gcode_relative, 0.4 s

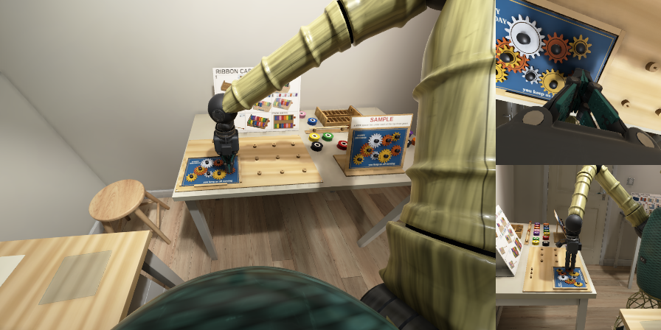R 602 -33 838, 0 0 -100, -10 -99 0, 0. Camera 128 -16 1301, 70 -13 -70, -19 -98 0

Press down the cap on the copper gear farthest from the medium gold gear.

G91 G1 X0.9 Y0.3 Z3.1 A0.0 B0.0 C0.0 S0.1
